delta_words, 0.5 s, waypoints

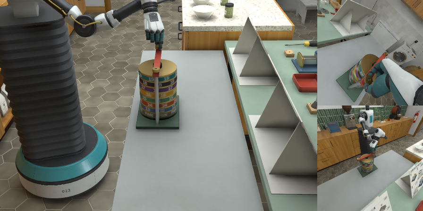R -15 610 1424, 1 100 1, 24 1 -97, 11, tips 15 29 124, 16 65 125, 6 45 63, -10 42 56, -22 42 51. Base. Camera 878, -1 54 84, 100 2 0

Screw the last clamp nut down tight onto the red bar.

R left 2 up 1 tipnear 1 ccw 31 open 8t500494500i500506501m500500500r500499500l501499501 B500500501
